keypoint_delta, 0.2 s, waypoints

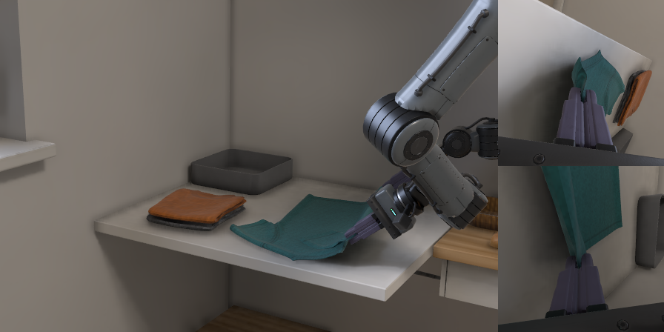R 362 541 1848, -72 64 28, -60 -77 22, 4. L 224 541 1488, -72 64 28, -59 -77 23, 4. Base. Camera 603, 0 26 97, 100 -1 0

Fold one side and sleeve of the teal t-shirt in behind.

R520518492494493501500500499 L521516493495495500500502498 B500500500
